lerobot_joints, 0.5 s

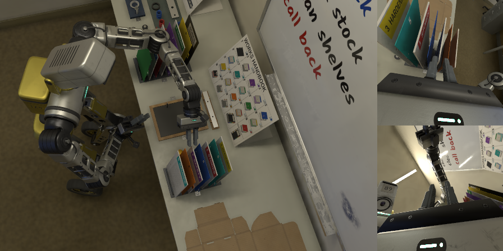R joints 26 14 -102 76 -117 -96 50, 316 27 142, 59 29 75, 59 48 -65, 24. L joints 76 16 -73 77 92 -55 -7, 538 -92 249, 16 -72 -67, -89 -40 21, 15. Torso joints 397. Base. Camera 501 -643 1916, 1 35 -94, 99 15 6
{"right_j1.pos": 26.3, "right_j2.pos": 13.6, "right_j3.pos": -101.6, "right_j4.pos": 75.9, "right_j5.pos": -117.3, "right_j6.pos": -96.3, "right_j7.pos": 49.5, "right_grip.pos": 22, "left_j1.pos": 76.4, "left_j2.pos": 16.4, "left_j3.pos": -73.1, "left_j4.pos": 77.0, "left_j5.pos": 92.1, "left_j6.pos": -54.7, "left_j7.pos": -7.5, "left_grip.pos": 14, "t1.pos": 397.1, "forward.pos": 0.0, "left.pos": 0.0, "turn_left.pos": 0.0}

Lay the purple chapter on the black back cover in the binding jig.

{"right_j1.pos": 26.3, "right_j2.pos": 13.5, "right_j3.pos": -101.6, "right_j4.pos": 75.8, "right_j5.pos": -117.3, "right_j6.pos": -96.2, "right_j7.pos": 49.5, "right_grip.pos": 22, "left_j1.pos": 73.8, "left_j2.pos": 11.8, "left_j3.pos": -74.3, "left_j4.pos": 71.9, "left_j5.pos": 90.0, "left_j6.pos": -52.0, "left_j7.pos": -9.1, "left_grip.pos": 14, "t1.pos": 397.1, "forward.pos": -0.1, "left.pos": 0.0, "turn_left.pos": 0.0}
